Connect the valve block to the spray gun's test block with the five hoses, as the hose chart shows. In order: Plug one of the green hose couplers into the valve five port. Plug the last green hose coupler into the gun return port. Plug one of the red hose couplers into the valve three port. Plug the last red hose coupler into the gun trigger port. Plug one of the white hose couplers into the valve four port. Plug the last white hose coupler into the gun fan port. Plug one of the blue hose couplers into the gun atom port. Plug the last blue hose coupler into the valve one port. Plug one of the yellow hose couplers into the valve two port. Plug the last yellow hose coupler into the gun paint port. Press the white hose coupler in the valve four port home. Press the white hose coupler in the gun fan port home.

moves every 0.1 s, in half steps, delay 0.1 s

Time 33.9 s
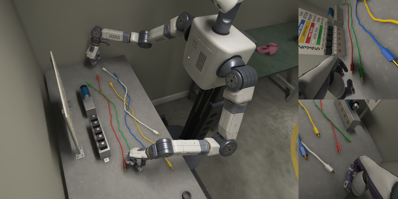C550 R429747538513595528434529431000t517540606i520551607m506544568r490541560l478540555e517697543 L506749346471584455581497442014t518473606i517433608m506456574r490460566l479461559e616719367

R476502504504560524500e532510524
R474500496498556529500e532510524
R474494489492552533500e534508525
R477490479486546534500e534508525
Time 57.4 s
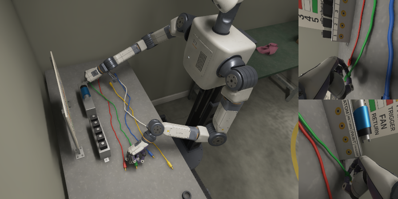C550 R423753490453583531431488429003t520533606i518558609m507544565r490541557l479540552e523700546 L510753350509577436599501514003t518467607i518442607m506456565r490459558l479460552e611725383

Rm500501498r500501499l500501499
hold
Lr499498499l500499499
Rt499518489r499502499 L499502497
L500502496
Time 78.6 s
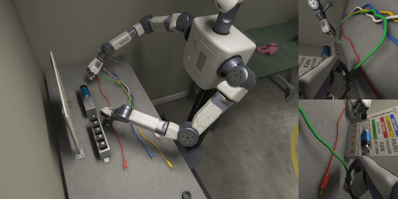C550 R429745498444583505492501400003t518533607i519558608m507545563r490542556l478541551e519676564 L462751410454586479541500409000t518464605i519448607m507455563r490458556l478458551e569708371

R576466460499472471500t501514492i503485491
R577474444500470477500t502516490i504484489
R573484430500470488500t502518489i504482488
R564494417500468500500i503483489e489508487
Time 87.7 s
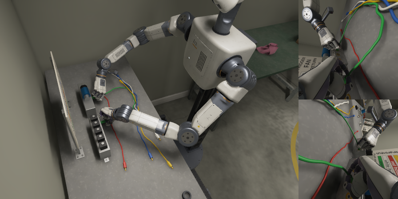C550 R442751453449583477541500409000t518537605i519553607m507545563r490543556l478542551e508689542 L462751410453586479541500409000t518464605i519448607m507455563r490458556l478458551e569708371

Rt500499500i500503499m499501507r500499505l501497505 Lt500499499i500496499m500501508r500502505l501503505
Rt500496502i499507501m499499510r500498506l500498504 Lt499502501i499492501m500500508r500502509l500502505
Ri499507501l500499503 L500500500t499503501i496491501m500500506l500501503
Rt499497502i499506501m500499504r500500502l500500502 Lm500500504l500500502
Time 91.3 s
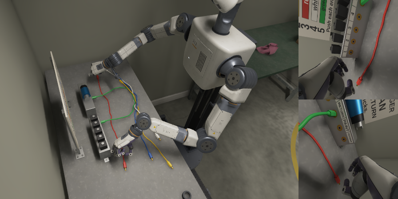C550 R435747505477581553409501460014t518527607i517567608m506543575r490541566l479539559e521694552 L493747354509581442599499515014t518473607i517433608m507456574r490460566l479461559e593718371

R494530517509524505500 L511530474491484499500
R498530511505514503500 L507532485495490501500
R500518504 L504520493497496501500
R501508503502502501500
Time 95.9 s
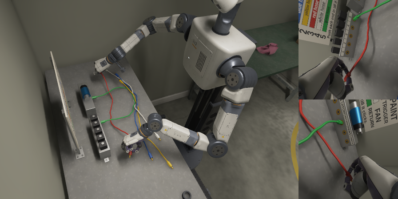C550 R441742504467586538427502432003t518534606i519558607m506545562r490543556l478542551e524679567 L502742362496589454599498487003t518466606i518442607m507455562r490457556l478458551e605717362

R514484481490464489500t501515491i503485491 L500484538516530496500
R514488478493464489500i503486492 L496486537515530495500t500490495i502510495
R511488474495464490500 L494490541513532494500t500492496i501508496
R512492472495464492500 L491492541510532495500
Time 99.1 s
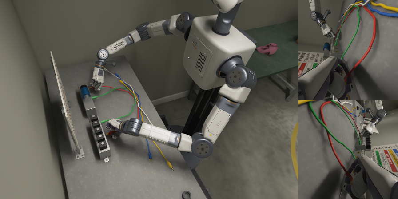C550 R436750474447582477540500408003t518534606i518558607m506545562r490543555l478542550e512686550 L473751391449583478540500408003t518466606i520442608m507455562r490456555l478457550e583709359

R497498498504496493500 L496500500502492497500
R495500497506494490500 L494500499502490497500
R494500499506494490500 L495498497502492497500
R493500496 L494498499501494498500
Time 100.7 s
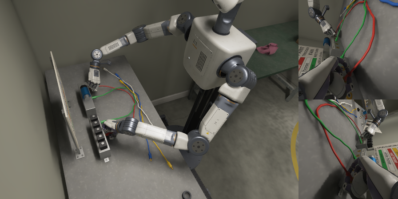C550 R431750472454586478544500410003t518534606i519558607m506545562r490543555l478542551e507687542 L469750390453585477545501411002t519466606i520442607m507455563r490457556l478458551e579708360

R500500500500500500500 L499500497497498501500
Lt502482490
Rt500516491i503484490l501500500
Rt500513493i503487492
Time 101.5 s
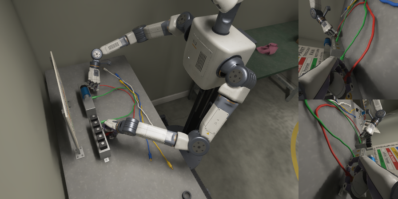C550 R431750472454586478544500410003t518534606i520558608m506545562r490543555l478542550e507687543 L469750390453585476546500411003t519466606i519442607m507455563r490457556l478458551e579708360

Rt500498500i498502500l500500501 Lt500502500i500498500
Rt500496500i499503500 L498500496t500504500i499496500
Lt500504500
hold
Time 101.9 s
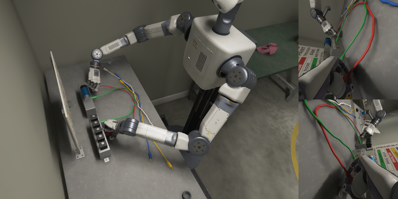C550 R431750472454586478544500410008t518531606i519561608m506545562r489543555l477542551e507687543 L469750389453585476546500411008t519469606i518438608m507455563r490457556l478458551e579708360

Ri499502500m500499503r500498502l501500501 Lt500501500
Rm500498507r500499503l501498504 Lt500499500
R508502502502502501500m500499508r500498507l502497505 L509502505500502500500
R522504506500504504500m500499507r500498506l501499504 L522504514500508500500
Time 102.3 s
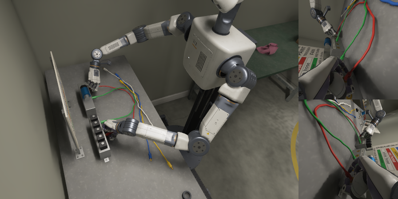C550 R432750472454586478543500410008t518530606i518563608m506543568r490542559l478540554e507686543 L469750390453585476545500411009t519470606i518438608m507455563r490457556l478458551e580708360

R525504508498504503500m500500505r500500502l500500502e518494532 L526504516500510500500i500499500m500501503r500501502l500501501
Rm500500502r500500502l500500502 L515500509t499500500m500501505r500502504
R503500502m500500502r500500502 Lm500500506r500501503l501502505
R500502500500500500500r500499503 Lm500500506r500501506l501502504
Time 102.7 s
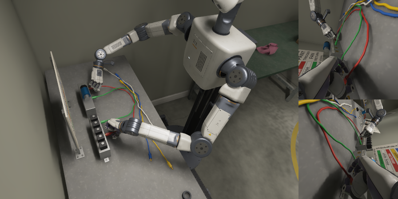C550 R435750473452585478542500409008t518530606i518563608m506543572r490541563l478540557e510686548 L473751392452585478541500409008t518469606i518437608m507456568r490459559l478460553e582709359

Rr500500502l500500502 Lm500500505r500501505l500501503
R500500500m500501501r500500502 Lm499501505l500501503
Rl501500501 Lr500500502l500500502
Lr500500502
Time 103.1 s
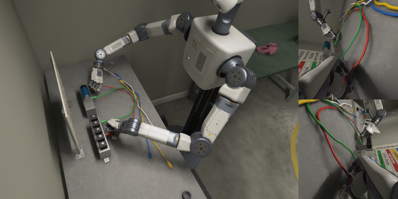C550 R435751473452585478542500409009t518530606i518563608m506543574r490540566l478540559e510686548 L473751392452585478541500409008t518469606i518437608m506457574r490460564l478461557e582709359

Rl501499501 Ll501500502
R500502500
Rt500505500i501495500 L499500502t499495500i500505500l500500502
hold
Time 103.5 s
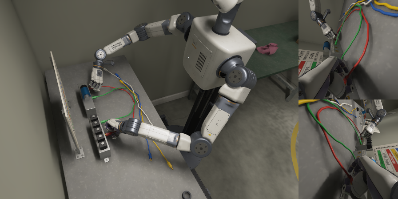C550 R435751473452585478542500409008t518531606i518563608m506544574r490540566l479539560e510686548 L472751392452585478541500409007t518469606i518437608m506457574r490460566l479461559e582709359

Ri501495500 Lt500496500
Ri500495500 Lt501503500i501505500
Ri500495500 Li501505500
Rt499497500i500495500 Lt500503500i501505500
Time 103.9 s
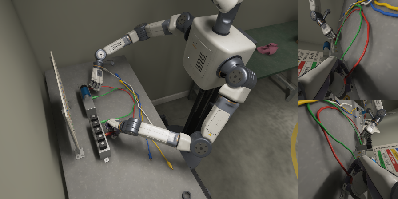C550 R435751473452585478542500409000t518535606i519556608m506544574r490540566l479539560e510686548 L472751392452585478541500409003t518468606i519443608m506457574r490460566l478461560e582709359

Li500505500
Rt500506497i501494496m500500499r500500499l500500499 Li500505499
Rt501512495i502491493m500500497r500500497l501500497 Lt500497499i500502498
Rt502510496i502493495 Lt501491496i502507495m500500498r500500498l501500498
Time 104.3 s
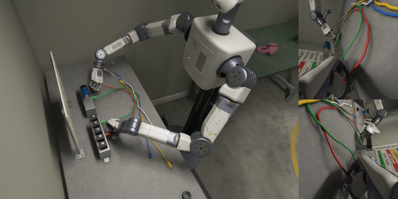C550 R435751473452585478542500409000t517535605i519553607m506544573r490540565l479539559e510686548 L472751392452585478541500409002t518469606i519448608m506457574r490460566l478461560e582709359

R500500500t501509496i501492495m500500497r500500497 Lt502484492i503512491m500500497r500500497
Rm500500497r500500497l501500497 Lt501486493l501500497
R498498499t501509496i502491495m500500497 L500500500t501486493i502513492m501500497r500500497l501500497
R495498497497500501500m500500497r500500497 L497498498502500501500m501500497r500500497
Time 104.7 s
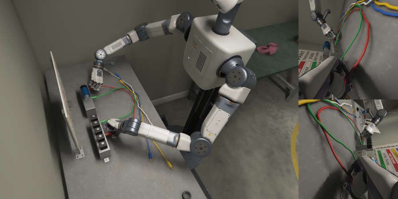C550 R435751473452585478542500409000t517536605i519554607m506544569r490540561l479539555e510686548 L472751392452585478541500409000t518465605i519448607m506457571r490460563l479461557e582709359

R490496497494500499500m500500497r500501497l500500498 L492496493505500503500i503514492m500500497l500500498
R486498496492500498500t501511495i502489494m500500497l500500498 L489498491507500504500t502486492i503514491m500500497r500500497l500500498
R483498494490500497500t501513494i502487493m500500497r500501497 L486500489509500505500t502484491i504516489m500500497l500500498
R479498492490502497500t502515492i503486491m500500497l500501498 L482500487509498505500t502482490i504517488m500500497r500499497l500499498
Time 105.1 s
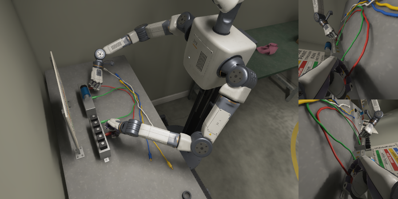C550 R434751473454585474542495409000t518536605i520553608m506544565r490541558l479539553e510687546 L472751392450585483541506409000t518465605i519448607m507457567r491460559l479461554e582709359

R477498491498502499500t502517491i503484489m500501498r500501498 L479500485502498501500t502481489i504518487m500500497l500499498
R478498489509500505500t502519490i503483488m500501498 L478500486490500497500
R475498492517500510500t502519490r500501499l500501499 L476500485481500493500m500499498r499499499l500499499
R475500492522502511500r499501499 L476500485477498491500i504518488r499499499l500499499
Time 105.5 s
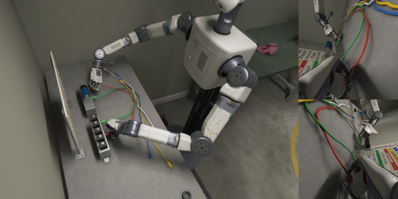C550 R434751473452585478542500409000t518537605i519553607m506545563r490542557l479540551e509687545 L472751391452585479541501409000t518465605i519448607m507456564r490459557l479460552e580708359

Rl500501500 L478500486487498494500
R482500491494500499500 L483502490507500504500
R486498496484500495500 L489498491514500508500m500499499r500499499l500499499
R492498498490500497500 L492498493
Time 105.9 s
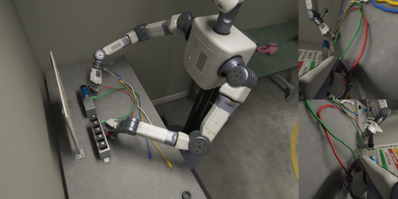C550 R433751473452585478542500409000t518537605i519553607m506545563r490542556l478541551e509687545 L471751391451585479541501409000t518464605i519448607m507455563r490458556l478458551e580708359

R495498497 L493498496500500500500
R495498497502500501500
hold
hold
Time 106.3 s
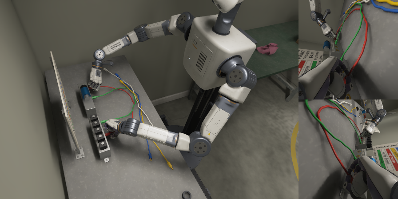C550 R433751473451585478542501409000t518537605i519553607m506545563r490542556l478541551e509686546 L471751391452585478541500409000t518464605i519448607m507455562r490458556l478458551e580708359

R497498498r500501500l500501500 L497498498r500499500
R498498499t501513493i502488492m500499503r500500502l500500501 L498498499t502486493i503512492m500500502r500500502l500501501
Rt500504498i500499497m500499506r500499503l500499503 Lt500495498i500501498m500502507r500502506l501502505
Rt500497501i499506500m500499510r500498508l501499505 L498500499t500501500i499493500m500501507l500501506
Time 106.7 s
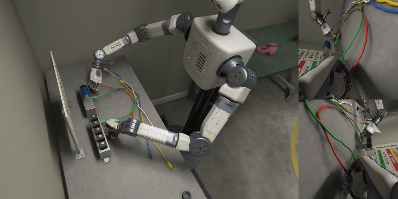C550 R433751473451585478542501409000t518537605i519554607m506544565r490542558l478541552e509686546 L471751391452585478541500409000t518465606i519447607m507455564r490458558l478459552e581708359

Rt500496501i499507500m500500509r500499505l501499504 Lt500502501i499492501m500501509r500502508l501502507
R499500497t500496502i499507501m500498504 Lt500503501i499492501
Rt499497502i499503501m500500502r500500502l500500502 Li499496500m500501504r500499503
R500500500t499495501i499503500m500500501l500500502 L498500499t499504502i499497500m499500502r500500501l500500501
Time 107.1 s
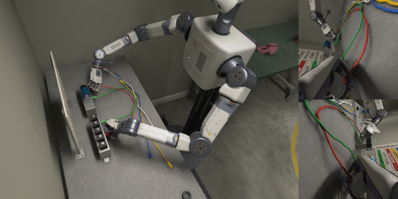C550 R433750473451585478542501409004t518533606i518562608m507542573r490541563l478540556e509686546 L471751391451585478541500409005t518467606i518438608m507457573r490460566l479461559e581708359

R499492502t499495501r500500502 L500490500t500503500
R502480501t500496500i500503500r500500502l500500501 L502480501t500504500i500497500
R503466502 L504466500t500502499
R505458503t500498500i500504500l501499501 L508460502t500503500i500496500
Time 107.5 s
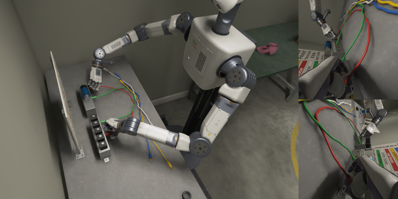C550 R434747473451585478542501409011t517528607i518564608m506543574r490541566l478540558e509685548 L471747391451585478541500409010t518471606i518436608m506456574r490460566l478461559e581707358

R509462512501502498500e501472526 L521460504501494498500
R512470523502506497500 L535470507503488495500
R513480536501514494500 L548480510502478492500
R513486543502520492500 L552488511503470490500
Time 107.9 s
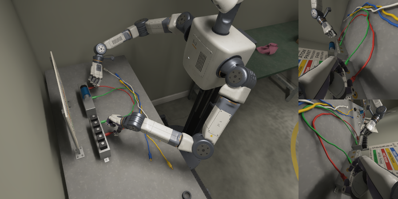C550 R436740477452586482537501407013t517527607i518567608m506543574r490541566l479539559e510679554 L478740392456586476549500413013t518473607i518433608m506456574r490460566l478461559e585708357

R511492547502524492500 L553492509505464491500
R508494545502524492500 L550494507505462491500
R508498545502526492500 L548496506505462491500e538530535
R506498544502526492500 L547500508504462493500
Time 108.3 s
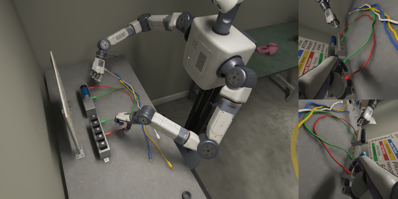C550 R438739489455589493518501402013t517527607i518567608m506543574r490541566l479539559e514674561 L490739393470590469572500431014t518473607i518433608m506456574r490460566l478461559e593714361

R506500544501526494500 L547502508503460495500
R509502543501526494500 L545500506503462495500
R509502543502528497500 L545500506505462496500
R506502541501528498500 L545502506504462498500
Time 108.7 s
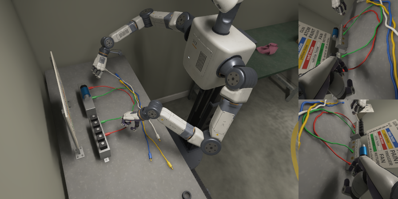C550 R439739497458591501501502400013t517527607i518567608m506543574r490541566l479539559e518669567 L499739395481592465587500450014t518473607i518433608m506456574r490460566l478461559e600719369

R506504541500528500500 L545504506501460498500
R506504544501528503500 L544504508498460499500
R506506544502526504500 L542506507496462500500
R506508541501526505500 L544506508496462500500
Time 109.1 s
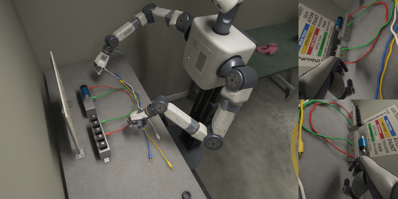C550 R440740506458590510481502402013t517527607i518567608m506543574r490541566l479539559e522664572 L509740396491592461597499477014t518473607i518433608m506456574r490460566l478461559e607723379

R507508539500526507500 L544506508496462500500e519508526
R507508539502526508500 L545508506493462500500e516506517
R507510539504526509500 L544510505491462499500e511504516
R505512538504526509500 L544510508491462499500e506502513
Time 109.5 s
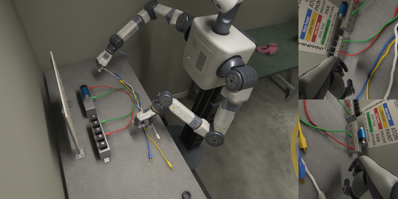C550 R442742514455587519463502407013t517527607i518567608m506543574r490541566l479539559e525660575 L519742397502590457600499504014t518473607i518433608m506456574r490460566l478461559e611725384

R505514538503524511500 L544512508489462498500e504502516
R504516540504524512500 L545514506488462497500
R505518538506524513500 L545516506489464495500
R504520535505524510500 L544520508489464495500e519508554
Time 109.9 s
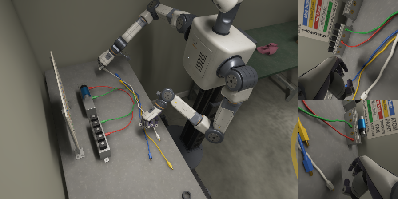C550 R443745523453583530448501415013t517527607i518567608m506543574r490541566l479539559e530663577 L528744398516587453595500531014t518473607i518433608m506456574r490460566l478461559e613726390

R504524533505522510500 L542526507490464497500e519506554
R502526527506518509500e514528497 L538530507490468497500e515504544
R503528518504512505500 L528532503493476496500
R501526510502508504500 L518532501495486497500
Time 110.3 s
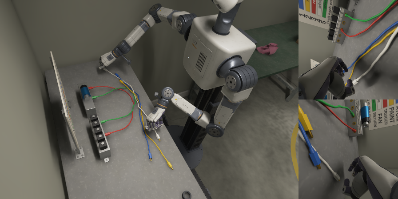C550 R443750529453579539437500422013t517527607i518567608m506543574r490541566l479539559e533668577 L537751400529583453585500552014t518473607i518433608m506456574r490460566l478461559e616727399

R502518504 L509522501
L502508501498498499500
hold
hold
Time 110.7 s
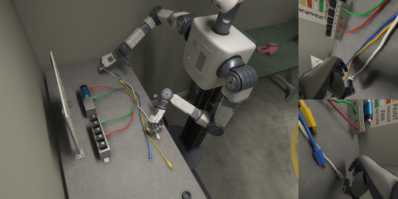C550 R443752529453579540436500423013t517527607i518567608m506543574r490541566l479539559e534671577 L538752400531582452584500554014t518473607i518433608m506456574r490460566l478461559e617727400

hold
L503482495502506501500
L507468488503514502500
L509476477503520502500
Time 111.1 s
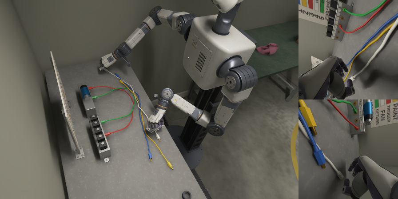C550 R443752529453579540436500423013t517527607i518567608m506543574r490541566l479539559e534671577 L538749399528583452587500550014t518473607i518433608m506456574r490460566l478461559e618727398

L510498471502520501500
L508518475498518499500
L507528485497514498500
L503520495498508499500
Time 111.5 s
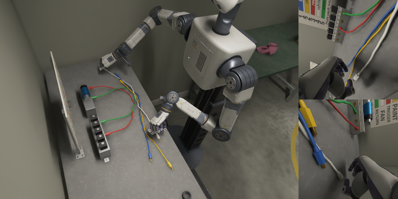C550 R443752529453579540436500423013t517527607i518567608m506543574r490541566l479539559e534671576 L540751394522583448592500538014t518473607i518433608m506456574r490460566l478461559e624725390

hold
hold
hold
R505516499504492505500 L498514499494500499500
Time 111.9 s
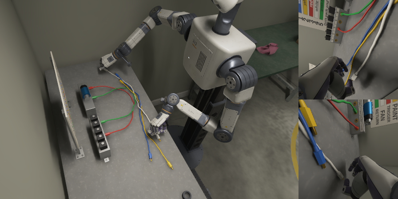C550 R443752529453579540436500423013t517527607i518567608m506543574r490541566l479539559e534671576 L540752394521583448593500537014t518473607i518433608m506456574r490460566l478461559e625725389

R513530498506486509500 L498528499489500495500
R514536499506490506500 L499532502
R507528500 L499528502
R501522498 L500522500
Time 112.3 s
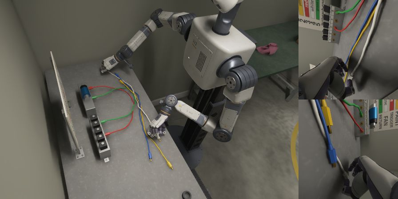C550 R445758529447575539441500419013t517527607i518567608m506543574r490541566l479539559e537676576 L540758394523580444593500537014t518473607i518433608m506456574r490460566l478461559e624725390

R500516500 L501516498
R500508500 L500508500
R500506500
L500504500
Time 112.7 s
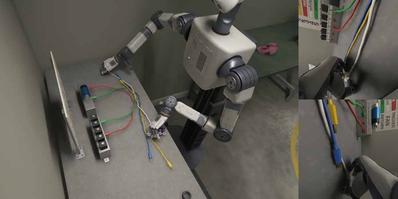C550 R445759529447575539441500419013t517527606i518567607m506543574r490541566l479539559e537677575 L540759393522580444593500537013t517473606i518433608m506456574r490460566l478461559e624725390

Rt501505500i500496501 Lt500495500i500505500
hold
Ri500495500
Ri501495500 Li501505500
Ri501495500
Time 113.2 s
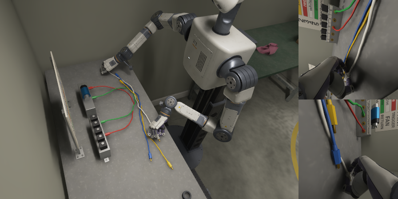C550 R445759529447575539441500419007t517532606i518563608m506543574r490541566l479539559e537678575 L540759393522580444593501537007t517468606i518436607m506457574r490460566l478461559e624725390

Rt500501500i500495500 Lt501499500i501505500
Rt500502500i500495500 Lt500498500i500504500
Rt500501499i500497499 Lt501500500i500500501
Rt502509495i502491495m500500498r500500498l500500498 Lt501495497i501506497m500500499r500500499l500500499
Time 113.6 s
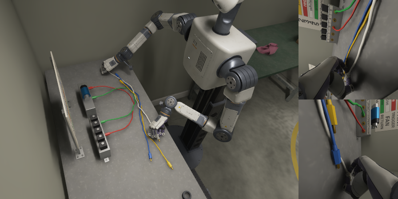C550 R445759529447575539441500419004t517533606i518560608m506543574r490541566l479539559e537678575 L540759393522580444593501537004t517467606i518439607m506457574r490460566l478461559e624725390

Rt502516491i503485491m500500497r500500497 Lt502488493i502512493m501500497r500500497l501500497
Rt503518490i504483490m500500497l501500497 L502502501t502482490i503517489
R502498501t502518490i503482490m500500497r500500497 L502494501i503516491m500500497r500500497e497500493
R503488502m500500497r500500497l501501498 L500484500t502482491i503517491m500500497r500500497l501499498
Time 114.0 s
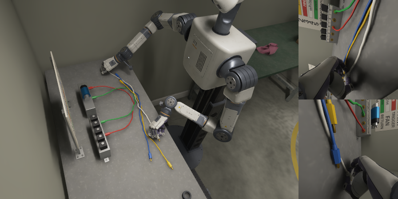C550 R445759529447575539441500419002t518534605i519559606m507543571r490541563l479539557e537677575 L540760393522580444593500537002t518466605i519441606m507457571r490460563l479461557e624725390

R500470500t501516492i503484492m500500497l500500498 L498468499t502486493i502514493m500500497l501499498
R500460500t501512494i502488494m500500497r500500497l500500498 L500462500t501491496i500510496m500500497r500500497l500500498
R500472500t500507496i501492496m500500497l500500498 L502472501t501493497i501507497m500500497r500500497l500500498
Rt500507496m500500497r500501497l500501498 Lt500492496m500500497l500500498
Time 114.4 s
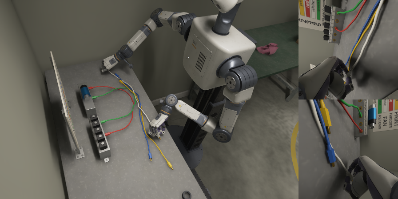C550 R445753529447575539441500419001t518535606i518558608m507543567r490540560l479539554e536672577 L540754393522580444593500537002t518466606i518442607m506457568r490460560l479460554e623725390

R500500500m500500497r500501497l500501498 Lm500500497r500499497l500499498
Rl500501498
Lm500499498l500499498
R498490492498496499500m500501499r500501499l500501499 L492494498502504501500
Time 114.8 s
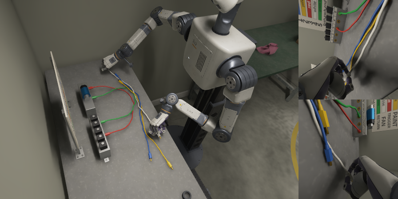C550 R445753529447575539441500419002t518534606i518558607m507543564r490541557l478541552e536672577 L540753394523580444593500537002t518466606i519441607m506457564r490459557l479460552e623725390

R494472480495492492500 L475484494506510501500r499499499l500499499
R493462465492488486500 L461478490511518502500
R495462455491484480500t501509496m500501499r500501499 L457476490518526501500
R500468446488480477500t500508496 L456474492521530501500m500499499r500498500
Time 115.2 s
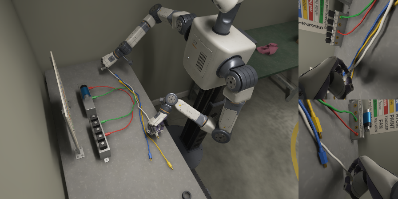C550 R444747522451581531448501415002t518534606i518558607m507545563r490542556l478542551e531664577 L533749392515584448597499526003t518466606i519441607m506456563r490459556l478458551e621725386

R504472447487480476500t501510495i502491495 L456476495522532502500
R507480446488480474500t501512494i502489494 L457478497523532500500
R507484446488480474500t501514493i503487492 L459480498522532499500t500491495i501508496e476488455
R508488444488480474500t501513493i503488493 L458482500522532499500t501489494i502510495e471486455
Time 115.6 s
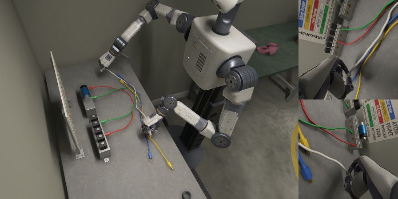C550 R446743512461590520459502409003t518534606i518558607m507545563r490543556l478542551e524660575 L525745392506590458600496506003t518466606i519441607m506455563r490457556l478458551e616723377

R510490445491478473500t501514493i503487492 L457484502521532496500t500491495i501508496r500500499
R513492440492476474500t501509496i501491495m500500499r499501499 L456486503519532495500t501489494i502510495
R511490439492476474500t502508496i497492495 L455486505518534494500t501487492i502512493
R512492435494474475500t502507497i500493496 L454488507516534493500t501485491i503514492
